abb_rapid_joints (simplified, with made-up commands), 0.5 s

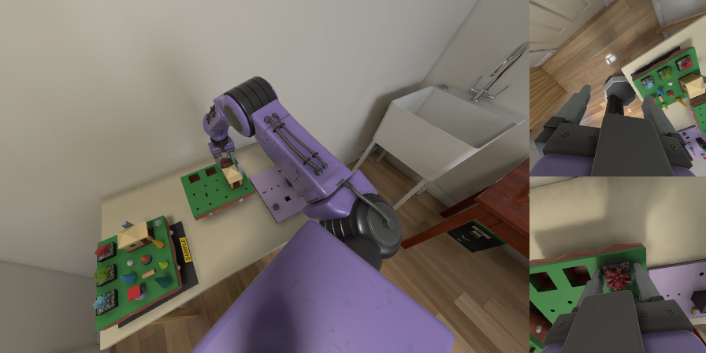R joints 115 2 -9 67 24 -56 19, 608 -312 109, 0 0 -100, -27 -96 0, 56. L joints 153 85 46 117 55 132 -167, 401 390 341, 0 0 -100, 50 -87 0, 94. Torso joints 830. Base. Head -45 53. Camera 103 -53 718, 42 -43 -80, -71 -70 0
T_ROB_R: MoveAbsJ [114.8,2.1,-8.7,67.4,24.4,-56.3,18.9], v10, fine, tool0;
T_ROB_R: g_MoveTo 56.2;
T_ROB_L: MoveAbsJ [152.9,84.6,46.2,116.6,54.5,132.2,-167.2], v10, fine, tool0;
T_ROB_L: g_MoveTo 94.0;
Set_torso [829.9];
Set_base [0.0,0.0,0.0];
Set_head [-45.4,53.0];

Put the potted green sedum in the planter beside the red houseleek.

T_ROB_R: MoveAbsJ [129.5,3.6,-10.7,80.6,23.4,-57.9,16.9], v150, fine, tool0;
T_ROB_L: MoveAbsJ [152.9,84.6,46.2,116.7,54.5,132.2,-167.1], v10, fine, tool0;
